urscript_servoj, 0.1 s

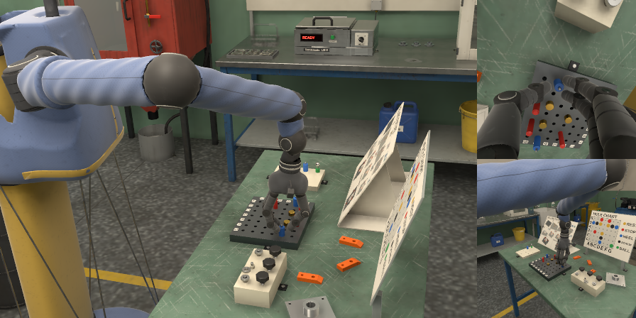R joints 104 34 -122 99 -68 13 -31, 751 -225 62, -12 -1 -99, -99 -7 12, 19, tips 0 -21 177, 15 20 178, -15 20 178. Torso joints 749. Base. Camera 871 -1678 945, -15 90 -42, 99 14 -6
servoj([1.8066, 0.6016, -2.1209, 1.7358, -1.1946, 0.2182, -0.5475])
rq_move(223)
set_thumb([0.000, -0.021, 0.177])
set_index([0.015, 0.020, 0.178])
set_middle([-0.015, 0.020, 0.178])
set_torso([0.749])
set_base([0.000, 0.000, 0.0000])

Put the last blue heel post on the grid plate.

servoj([1.8287, 0.5909, -2.1055, 1.7423, -1.2165, 0.2407, -0.5513])
rq_move(218)
set_thumb([0.000, -0.022, 0.177])
set_index([0.015, 0.021, 0.178])
set_middle([-0.015, 0.021, 0.178])
set_base([0.000, 0.000, 0.0001])
